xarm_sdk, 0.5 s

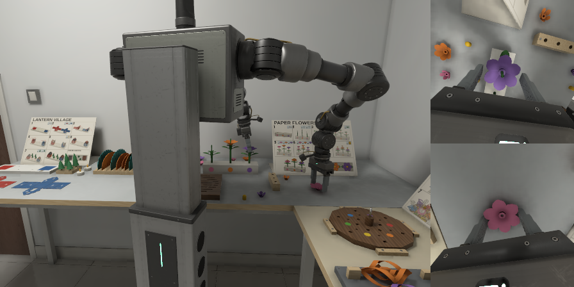R 389 -467 21, 0 0 -100, 83 56 0, 67. L 517 -125 136, 5 -20 -98, -97 -26 0, 80. Base. Camera -741 -369 474, 92 32 -24, 32 -95 -1
right.set_servo_cartesian([388.6, -467.4, 20.8, 180.0, -0.1, 124.1])
right.set_gripper_position(514)
left.set_servo_cartesian([517.1, -125.0, 136.1, 180.0, -12.1, -74.8])
left.set_gripper_position(621)
base.move(0.0, 0.0, 0.0)

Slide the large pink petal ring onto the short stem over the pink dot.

right.set_servo_cartesian([387.0, -424.6, 51.8, 180.0, -0.1, 124.1])
right.set_gripper_position(501)
left.set_servo_cartesian([514.0, -108.3, 194.0, 180.0, -12.0, -81.1])
left.set_gripper_position(597)
base.move(0.1, 0.0, 0.0)
